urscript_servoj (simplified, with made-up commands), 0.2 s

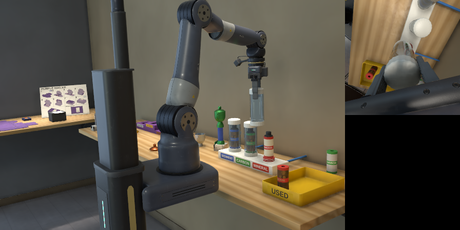R joints -7 21 80 0 79 -119, 483 53 319, 0 0 -100, 81 59 0, 57. Torso joints 526. Base. Camera -588 -1045 503, 51 84 -16, 85 -52 -5
servoj([-0.1233, 0.3614, 1.3923, 0.0007, 1.3852, -2.0766])
rq_move(124)
set_torso([0.526])
set_base([0.000, 0.000, 0.0000])

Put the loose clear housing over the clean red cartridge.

servoj([-0.0804, 0.4175, 1.3060, 0.0019, 1.4119, -2.5035])
rq_move(134)
set_base([0.000, 0.000, -0.0003])
